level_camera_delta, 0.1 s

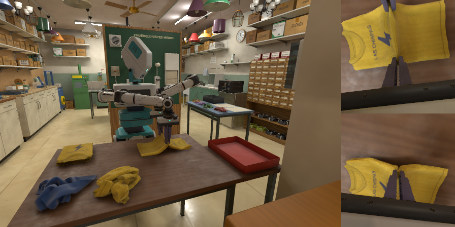R -18 432 1007, -2 100 7, -94 0 -34, 7. L -69 431 1149, 8 97 -23, -94 0 -33, 6. Base. Camera 1306, 0 24 97, 100 0 0

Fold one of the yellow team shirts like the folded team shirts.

R500480500500500500500 L500480500500500500494 B500500500
